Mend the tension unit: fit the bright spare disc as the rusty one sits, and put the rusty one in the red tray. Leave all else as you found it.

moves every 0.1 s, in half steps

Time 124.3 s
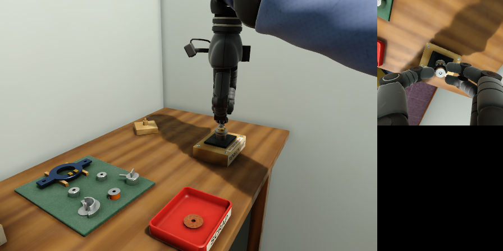C522 R519550387500600500519500598022t500477659i515522660m485522660e589517282

R501498497502408499500
R501498497500410500500
R499496498499400498500
R499498498501392497500
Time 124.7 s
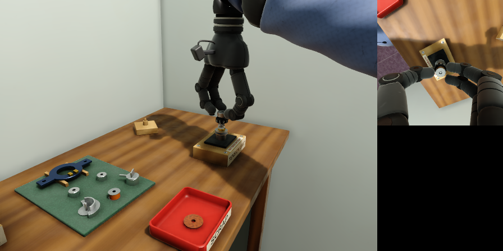C522 R519550387500600500441500581022t500477659i515522660m485522660e583518278

R499498498502398499500
R501498497500408500500e479496497
R499496498501416497500e491496504
R500496500501416497500e499498507
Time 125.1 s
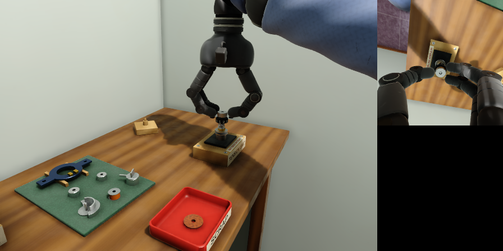C522 R519550388500600500403500526022t500477659i515522660m485522660e579517277

R499496498500416500500e501498506
R499496498500414500500e500498504
R499496498502414499500e501498506
R499498498502414499500e496496506
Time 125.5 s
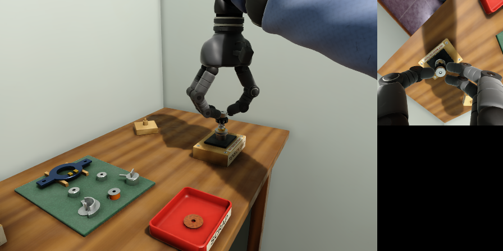C522 R519550388500600500404500471022t500477659i515522660m485522660e579517277

R499498498501416497500e496496506
R497496499501416497500e497496508
R497496499500416500500e501498506
R497496499500414500500e501500506
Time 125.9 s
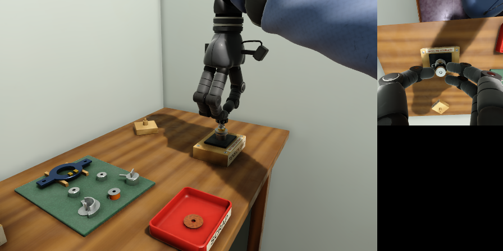C522 R519550388500600500446500416022t500477659i515522660m485522660e578517277

R498498496502414499500e503500505
R498498496502414499500e500498504
R499496498500416500500e500496504
R497496499499416498500e498498505
